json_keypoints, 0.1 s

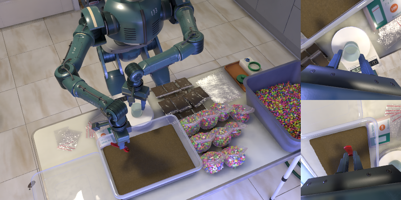R 586 -286 118, 0 -2 -100, -100 2 0, 15. L 404 -147 92, 0 0 -100, -70 -72 0, 51. Base. Camera 1314 -442 1233, -61 24 -76, 39 92 -2
{"right": {"points": [585.1, -283.3, 238.3, 602.9, -286.3, 118.4, 568.3, -285.6, 118.2]}, "left": {"points": [403.2, -147.5, 212.3, 378.8, -172.2, 92.2, 428.2, -121.7, 92.5]}, "base": [0.0, 0.0, 0.000]}

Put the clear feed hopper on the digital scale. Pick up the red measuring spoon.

{"right": {"points": [585.1, -283.5, 238.2, 595.5, -286.4, 118.3, 575.5, -285.9, 118.2]}, "left": {"points": [403.5, -147.6, 211.2, 380.6, -170.5, 91.1, 426.7, -123.1, 91.4]}, "base": [0.0, 0.1, 0.000]}
